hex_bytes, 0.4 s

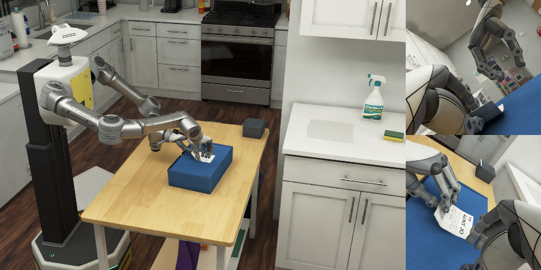R -8 1097 1943, 1 100 1, 55 -2 84, 32, tips 15 27 134, 25 75 136, 6 75 135, -12 75 132. L -38 1129 2055, 69 68 -25, -64 73 23, 0, tips 18 -44 133, 24 -58 134, 6 -59 134, -12 -55 131. Base. Camera 1245, 0 45 89, 100 0 0

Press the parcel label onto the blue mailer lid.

80587F82881B8097A0B198008008008008008008008008008008008007FB81C81C800800800FFF800800800800800800800800800800800800800800800
